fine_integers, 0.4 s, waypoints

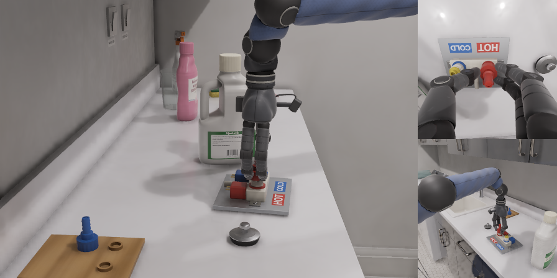R 751 -332 84, 0 0 -100, -7 100 0, 27, tips 0 -25 176, 15 25 177, -15 24 178. Base. Camera 506 693 469, 31 -90 -29, -94 -33 0
75089,-33240,8380,1119,-31390,76,2719,0,-2538,17629,1517,2450,17748,-1517,2412,17767,0,0,0

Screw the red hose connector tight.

74834,-33117,8380,-11115,-29347,93,1318,0,-720,16978,1517,1231,17358,-1517,968,17272,-3,-13,-9
